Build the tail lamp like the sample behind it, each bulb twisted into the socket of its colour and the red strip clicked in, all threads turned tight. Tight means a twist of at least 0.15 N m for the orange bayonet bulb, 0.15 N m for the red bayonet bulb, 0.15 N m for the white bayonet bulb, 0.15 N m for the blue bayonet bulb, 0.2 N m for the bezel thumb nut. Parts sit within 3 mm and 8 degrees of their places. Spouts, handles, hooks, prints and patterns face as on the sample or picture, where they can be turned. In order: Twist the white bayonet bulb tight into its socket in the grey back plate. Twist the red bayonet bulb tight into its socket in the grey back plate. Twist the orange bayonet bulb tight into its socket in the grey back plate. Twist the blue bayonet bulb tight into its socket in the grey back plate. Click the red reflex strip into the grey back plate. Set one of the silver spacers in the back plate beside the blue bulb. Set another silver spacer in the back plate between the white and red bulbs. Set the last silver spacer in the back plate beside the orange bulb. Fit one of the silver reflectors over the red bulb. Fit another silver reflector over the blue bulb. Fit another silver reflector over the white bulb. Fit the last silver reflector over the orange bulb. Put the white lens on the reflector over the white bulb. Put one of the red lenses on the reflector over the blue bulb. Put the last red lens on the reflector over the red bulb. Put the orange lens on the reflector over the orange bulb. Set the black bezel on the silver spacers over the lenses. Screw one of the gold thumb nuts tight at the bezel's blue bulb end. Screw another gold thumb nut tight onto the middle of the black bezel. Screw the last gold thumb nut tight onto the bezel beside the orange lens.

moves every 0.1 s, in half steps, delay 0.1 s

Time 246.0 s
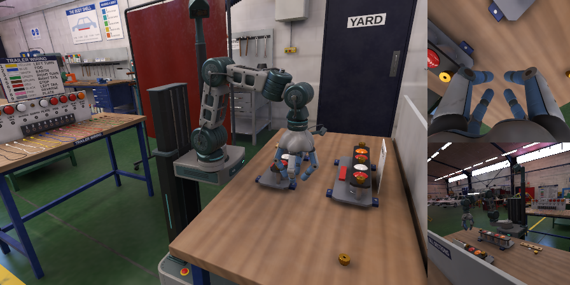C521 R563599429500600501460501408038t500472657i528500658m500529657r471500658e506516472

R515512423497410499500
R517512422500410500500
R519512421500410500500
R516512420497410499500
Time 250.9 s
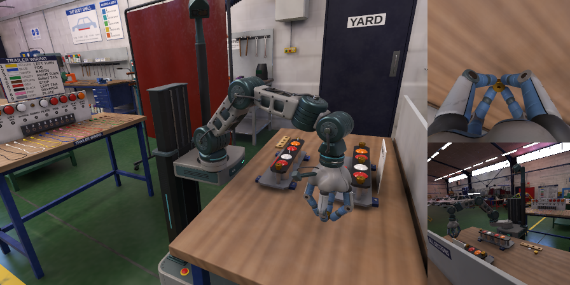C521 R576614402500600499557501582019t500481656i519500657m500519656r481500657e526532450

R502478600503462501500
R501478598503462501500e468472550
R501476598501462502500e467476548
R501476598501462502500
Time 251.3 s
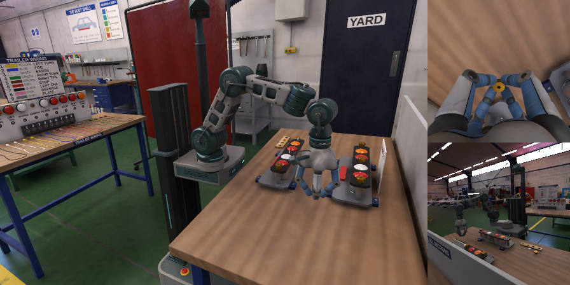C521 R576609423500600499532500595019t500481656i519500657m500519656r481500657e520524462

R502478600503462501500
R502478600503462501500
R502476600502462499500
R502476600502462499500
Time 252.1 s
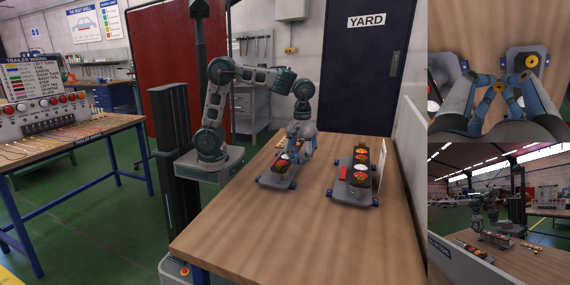C521 R577600465500600499477501597019t500481656i519500657m500519656r481500657e508516479

R501478598501462502500
R503478598500462500500
R501482594502462499500
R501488583502462499500
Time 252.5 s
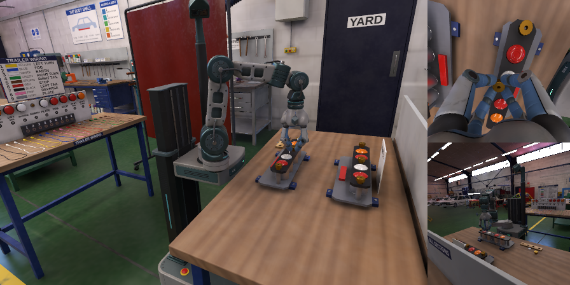C521 R577595486500600499451501587019t500481656i519500657m500519656r481500657e506515483

R502496561501462502500
R501504537501464502500
R501504517503478501500
R500502504502492499500t500511495r521500488
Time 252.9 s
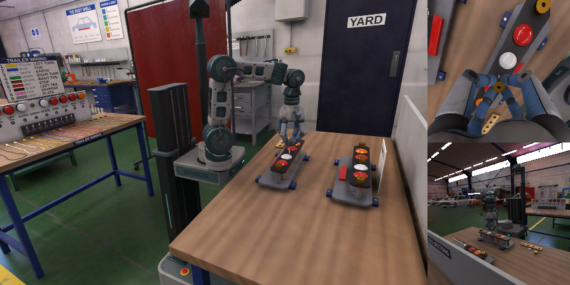C521 R577595498500600500430500571019t500481656i519500657m500519656r481500657e507514484

hold
hold
hold
R500508500
R500518500
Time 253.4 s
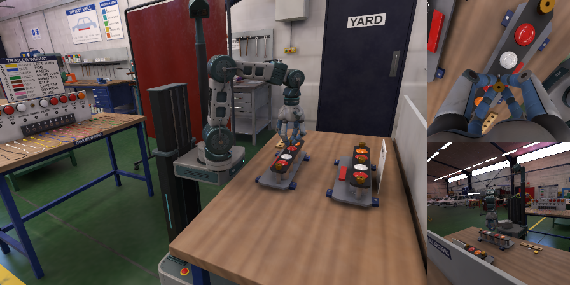C521 R577595498500600500429500570019t500481656i519500657m500519656r481500656e507514484

R499524498
R499524498
R500524500
R500524500
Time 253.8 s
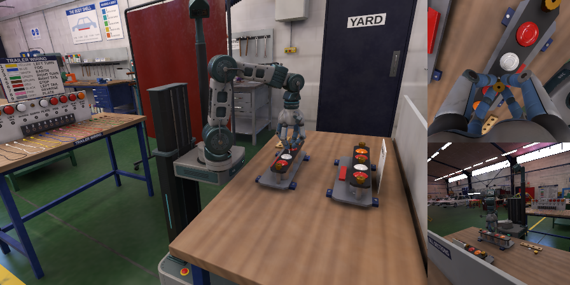C521 R577599498500600500429500570019t500481656i519500657m500519656r481500656e508515485

R500518500
R500512500
hold
hold
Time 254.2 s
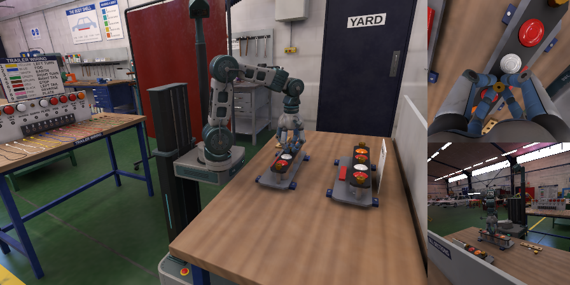C521 R577603498500600500429500570019t500481656i519500657m500519656r481500656e510515485

R500502500500544500500
R500502500500588500500
R500502500500606500500
R500500500501608502500
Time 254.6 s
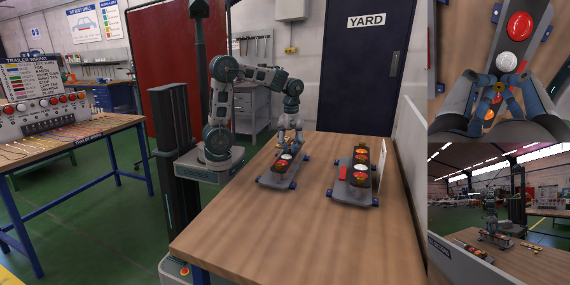C521 R577603498500600500453500588019t500481656i519500657m500519656r481500656e510515485

R500500500501610502500
R500500500500608500500
R498500501500608500500
R500500500500608500500
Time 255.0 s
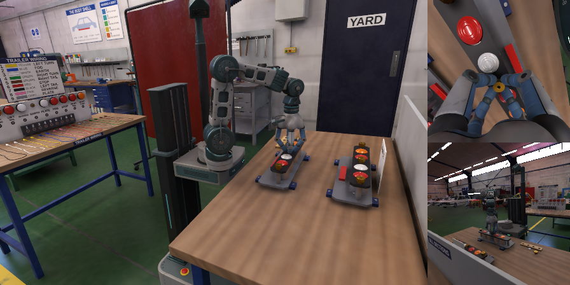C521 R577603498500600500529500596019t500481656i519500657m500519656r481500656e510515485

R500500500500608500500
R500500500500608500500e500506500
R500500500500608500500
R500500500500608500500
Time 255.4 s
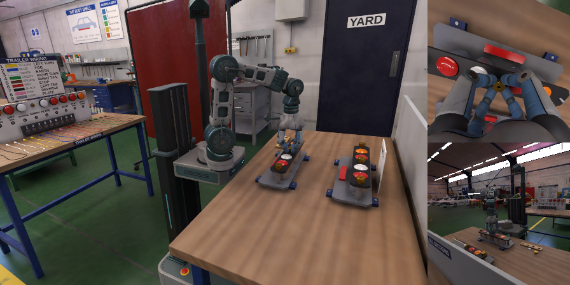C521 R577603498500600500589500547019t500481656i519500657m500519656r481500656e509515485

R500500500500608500500
R500500500500608500500
R500500500500608500500i479499488m500481490r521499488
R500500500500608500500
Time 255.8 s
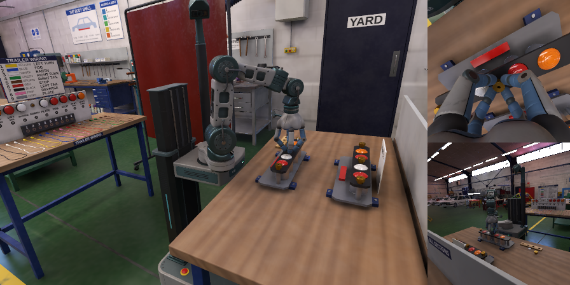C521 R577603498500600500595500470019t500481656i519500657m500519656r481500656e509515485

R500500500502606499500
R500500500502606499500
R500498500500608500500
R500500500500608500500
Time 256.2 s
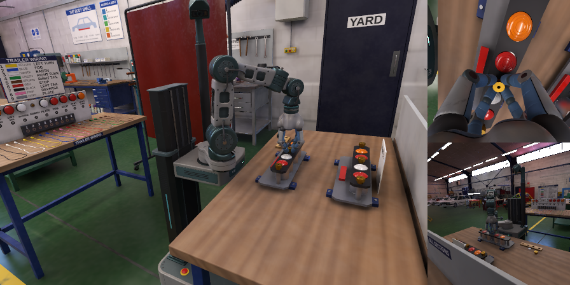C521 R577603498500600500547500412019t500481656i519500657m500519656r481500656e509515485

R500500500500608500500
R499498498500608500500
R500498500500608500500
R500500500500610500500t500508497i484499492m500485493r516499492
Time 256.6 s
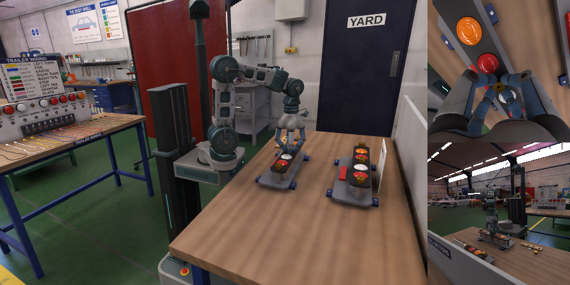C521 R577603498500600500470500405019t500481656i519500657m500519656r481500656e510515485

R500500500500610500500t500503499i494500498m500495498r506500498e500502496
R500498500500600500500t500499500i501500500m500501500r499500500
R497500499500564500500t500497500i503500500m500503500r497500500
Rt500496499i504500499m500505499r495500499
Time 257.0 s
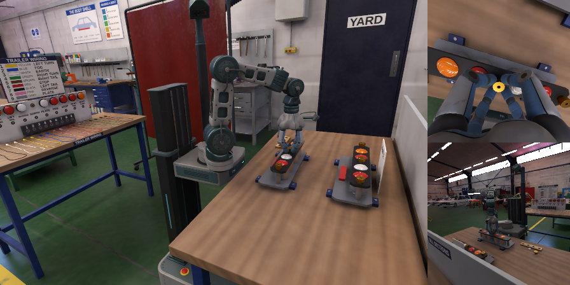C521 R577603498500600500412500453021t500480657i520500657m500520657r480500657e510515485

R500500500500504500500
Rt500498500m500502500
Rt500496501i505500501m500504501r496500501
R500498500t500496501i505500501r496500501
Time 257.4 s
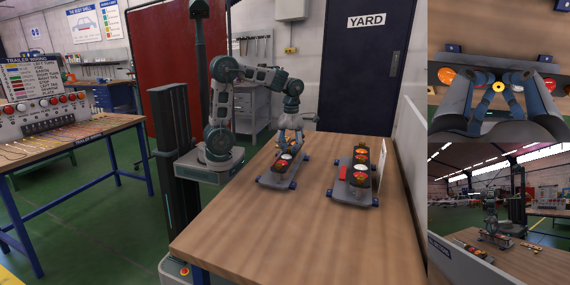C521 R577603498500600500407500463029t500476656i523500656m500524656r476500656e510515485

R498498501500492500500t500496501m500504501
R500498500500454500500
R500500500500412500500
R500498500500390500500i501500500r499500500
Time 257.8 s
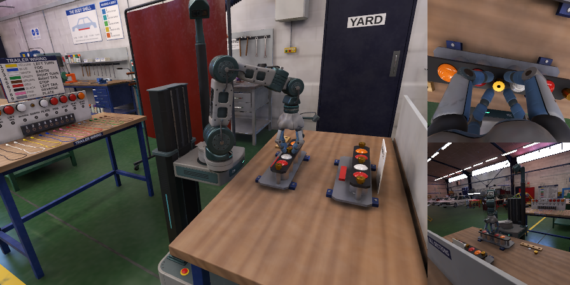C521 R577603498500600500413500451037t500472657i528500657m500528657r472500657e510515485

R500498500500386500500
R500498500500384500500
R500500500500384500500
R500500500500386500500
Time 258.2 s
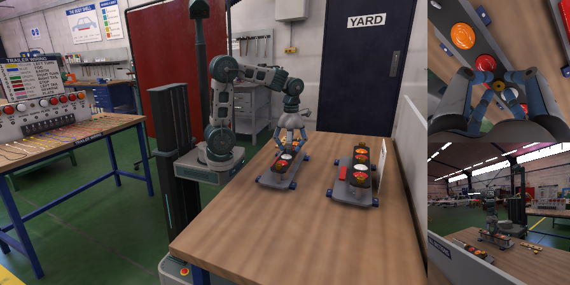C521 R577602498500600500477500403038t500472657i529500657m500528657r471500657e509515485

R500500500500386500500
R500500500500386500500
R500500500500386500500
R500500500500386500500
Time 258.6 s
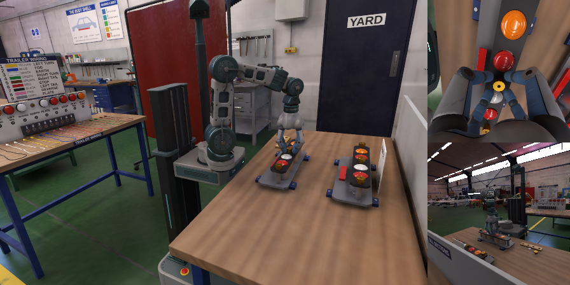C521 R577602498500600500556500417038t500472657i529500657m500528657r471500657e509515485

R500500500500386500500
R500500500500386500500
R500500500498386501500
R500500500498384501500
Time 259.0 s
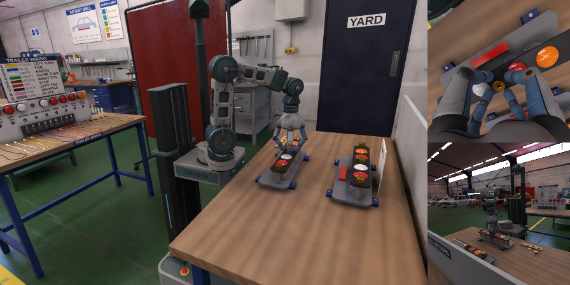C521 R577602498500600500599500486038t500472657i529500657m500528657r471500657e509515485

R500500500500384500500
R500498500500386500500
R500498500500386500500
R500500500500386500500
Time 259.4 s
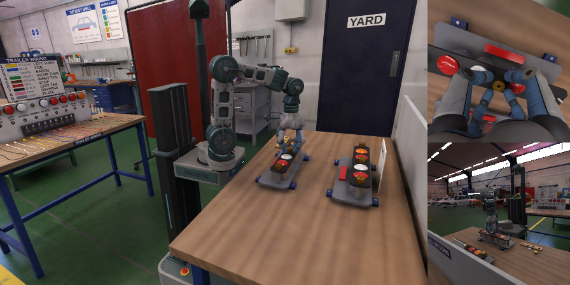C521 R577602498500600500576500565038t500472657i529500657m500528657r471500657e509515485

R500500500500386500500
R500500500500386500500
R500500500500386500500
R500502500500386500500
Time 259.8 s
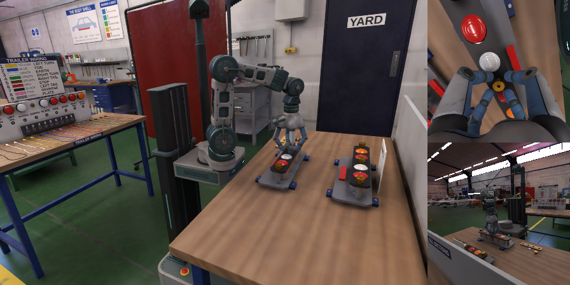C521 R577602498500600501503499600038t500472657i529500657m500528657r471500657e509515485

R500502500499386498500
R501502502499386498500
R500502500500386500500t500504500i495500500m500496500r504500500
R500502500500386500500
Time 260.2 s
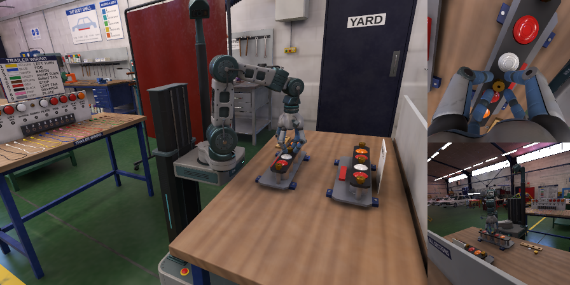C521 R577603498500600500428500569038t500472657i529500657m500528657r471500657e509515485

R500502500500392500500i495500500m500496500r504500500
R498500501500432500500t500504500i495500500m500496500r504500500
R500500500500474500500t500504500i495500500m500496500r504500500
Rt500504500i495500500m500496500r504500500
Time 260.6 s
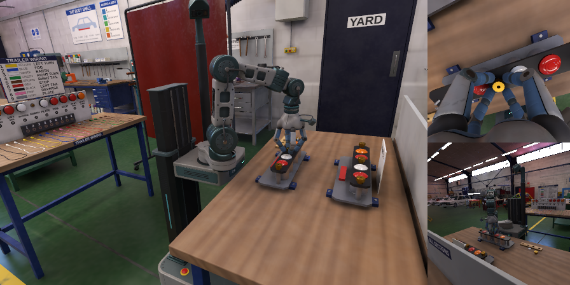C521 R577603498500600500400500506029t500476657i523500657m500524657r476500657e510515485

Rt500504500i495500500m500496500r505500500
R500500500500508500500t500499500i500500499m500496500
R500500500500548500500t500501500i498500499m500500501r501500500
R500500500500590500500t500506497i490500495m500492496r508500496
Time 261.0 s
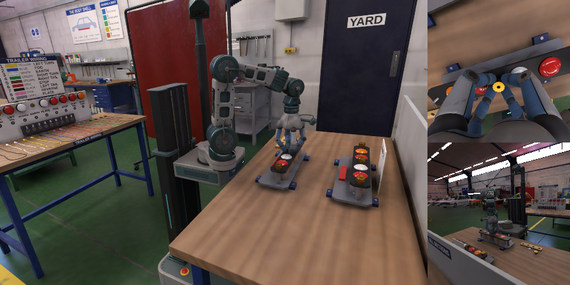C521 R577603498500600500400500506022t500479658i520500658m500521658r479500658e510515485

R500500500500610500500t500511495i482500492m500485492r515500492
R500500500500614500500t500514492i476500487m500478487r522500487
R500498500500614500500t500513493m500479488
R500498500500614500500i478500488
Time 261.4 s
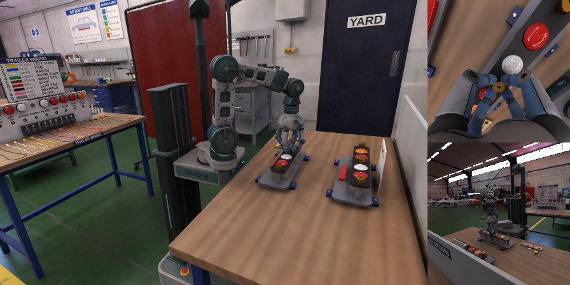C521 R577603498500600500429500571019t500481656i518500657m500519657r481500657e510515485

R500498500500614500500r521500489
R500498500498616501500
R500498500498616501500
R500498500500614500500e497504495
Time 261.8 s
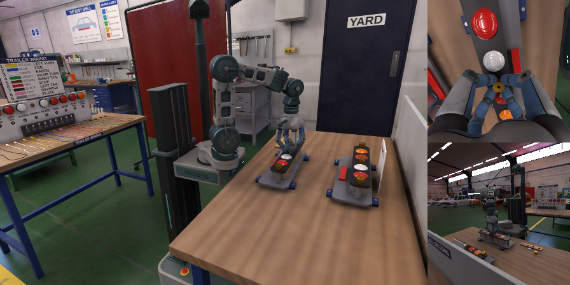C521 R577603498500600500505500600018t500481656i518500657m500519657r481500657e510515485

R500498500500614500500
R500498500502614499500
R500498500500614500500
R499498498500614500500
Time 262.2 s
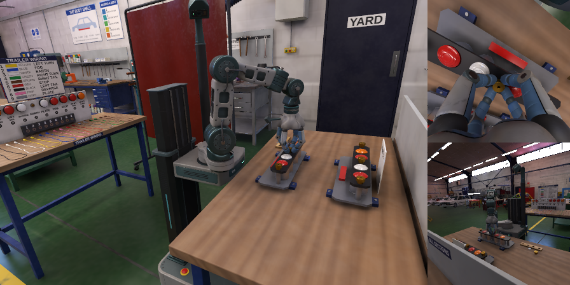C521 R577603498500600500577500563018t500481656i518500657m500519656r481500657e510515485

R500498500500616500500
R500498500500616500500
R499498498500614500500
R500498500500614500500
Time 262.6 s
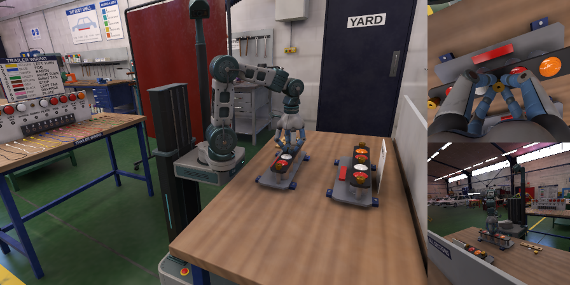C521 R577603498500600500599500485018t500481656i518500657m500519657r481500657e510515485

R500498500500616500500
R500498500500616500500
R498498501500614500500
R498496501500614500500
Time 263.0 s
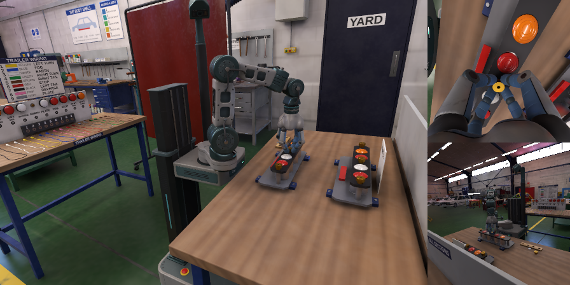C521 R577603498500600500554500416018t500481656i518500657m500519656r481500657e510515485

R498496501500614500500t500512494i477500487m500480489
R498498501500614500500
R498498501500614500500
R498496501500614500500t500509496i482500491m500485493r516500492
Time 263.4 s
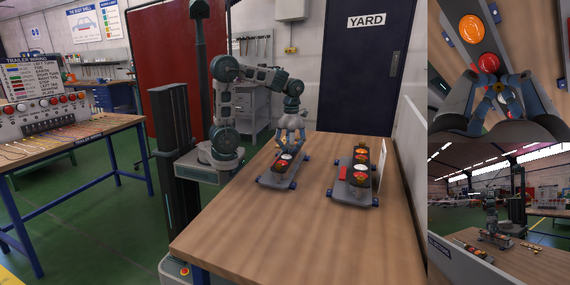C521 R577603498500600500475500403018t500481656i518500657m500519657r481500657e510515485

R498496501500614500500t500503499i494500498m500495498r505500498
R498496501500608500500t500499500i501500500m500501500r499500500e499504494
R500498500500568500500t500497500i503500500m500503500r497500500
R498498501500526500500t500495499i505500499m500504499r495500499
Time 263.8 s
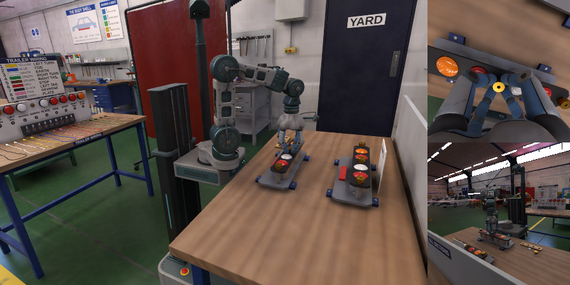C521 R577603498500600500412500452021t500480657i519500658m500520657r480500657e510515485

R501500502500504500500t500493500i508500500m500507500r493500500
R500500500
Rt500495501i506500500m500506500r495500500
Ri503500500m500504501r497500500
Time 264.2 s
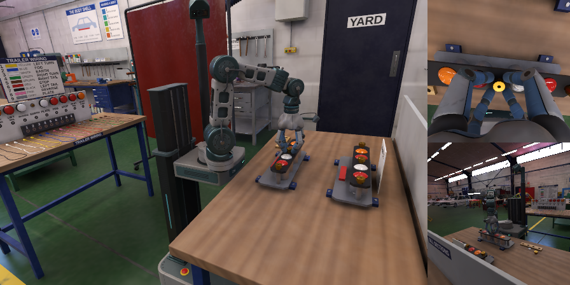C521 R577603498500600500407500463034t500473657i527500657m500526657r474500657e510515485

R500498500500492500500
R500498500500454500500
R500498500500412500500
R500498500500390500500
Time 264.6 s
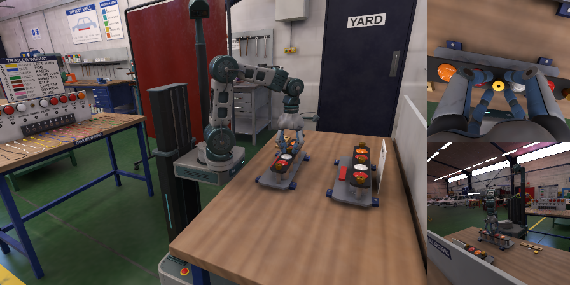C521 R577603498500600500413500451040t500471657i529500657m500530658r471500657e509515485

R500498500500386500500
R500498500500386500500
R500500500500386500500
R500500500500386500500
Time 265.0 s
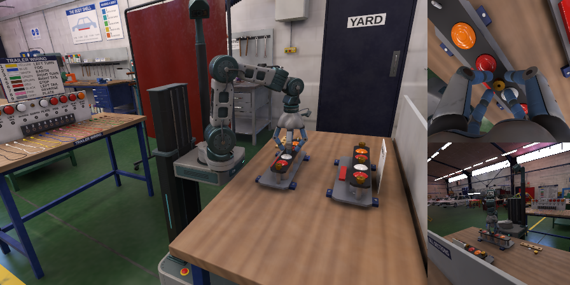C521 R577602498500600500476500403040t500471657i529500657m500530658r471500657e509515485

R500500500500384500500
R500500500500384500500
R500500500500386500500
R500500500500386500500
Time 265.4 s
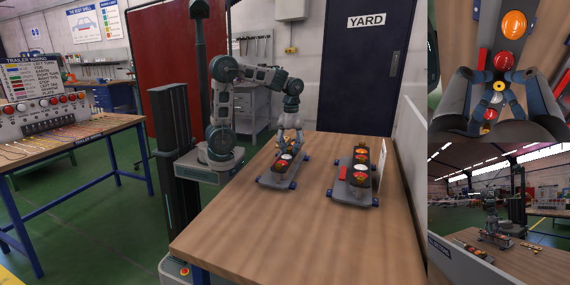C521 R577602498500600500557500418040t500471657i529500657m500530658r471500657e509515485

R500500500500386500500
R500500500500386500500
R500500500500386500500
R500500500500386500500
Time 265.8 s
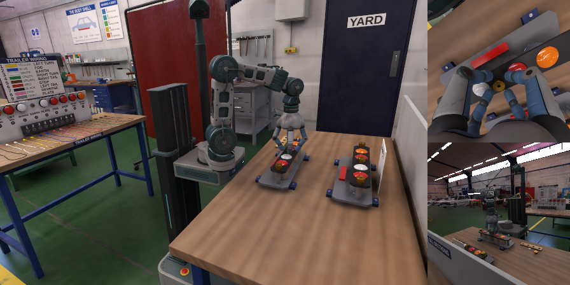C521 R577602498500600500599500487040t500471657i529500657m500530658r471500657e509515485

R500500500500386500500
R500500500498386501500
R500500500498386501500
R500500500500386500500
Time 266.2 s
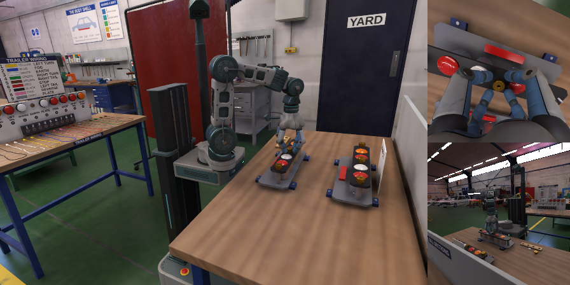C521 R577602498500600500576500564040t500471657i529500657m500530658r471500657e509515485

R500498500500386500500
R500498500500384500500
R501500502500384500500
R500502500500386500500
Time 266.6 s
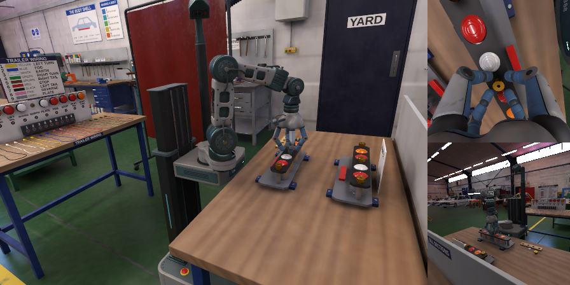C521 R577602498500600500503500600040t500471657i529500657m500530658r471500657e509515485

R500502500500386500500
R500502500500386500500
R500504500500386500500t500504500i495500500m500494499r504500500
R500502500500386500500
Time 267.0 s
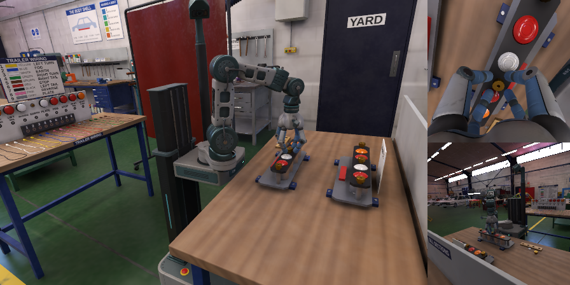C521 R577603498499600500428500569040t500471657i529500657m500530658r471500657e510515485

R500500500502394499500t500504500i495500500m500494500r504500500
R500500500502432499500t500504500i495500500m500496500r504500500
R499500498500474500500t500504500i495500500m500496500r504500500
Rt500504500i495500500m500495500r504500500
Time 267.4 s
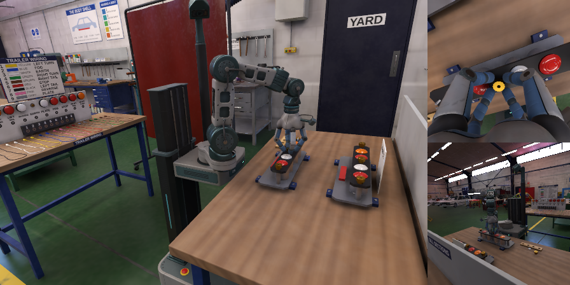C521 R577603498500600500400500506029t500475657i524500657m500524657r475500657e510515485

Rt500504500i495500500m500495500r504500500
R500500500499508498500t500504500i495500500m500495500r504500500
R500500500499546498500t500501500i499500500m500499500r501500500
R500500500500590500500t500505497i491500495m500491495r508500496
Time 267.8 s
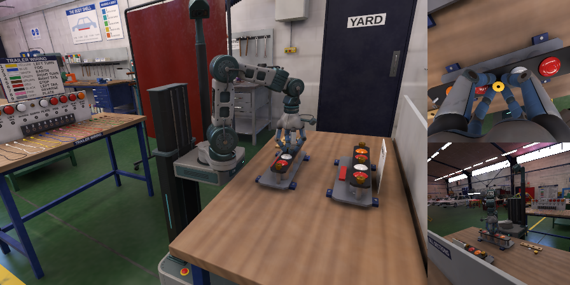C521 R577603498500600500400500506022t500479658i520500658m500520658r479500658e510515485

R500500500501610502500t500510494i482500490m500482490r516500491
R500500500500614500500t500514493i477500487m500477487r522500488
R500498500500616500500
R500498500500616500500r520500489
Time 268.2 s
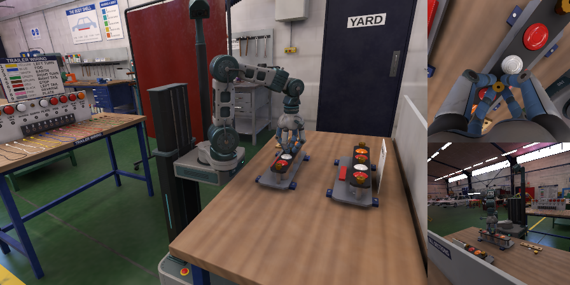C521 R577603498500600500429500570019t500481656i518500657m500518657r481500656e510515485

R500498500500614500500
R500498500500614500500t500512494
R500498500500614500500
R500498500500614500500e500504496
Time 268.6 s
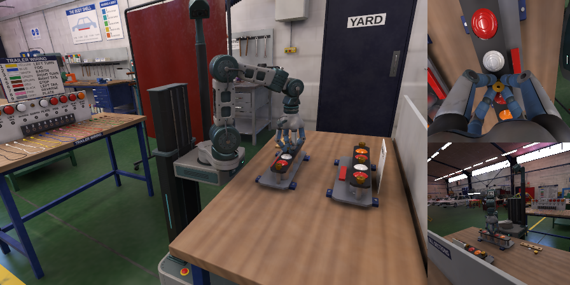C521 R577603498500600500505500600018t500481656i518500657m500518657r481500656e510515485

R500498500500616500500
R499498498500616500500
R499498498501614502500
R499498498500614500500
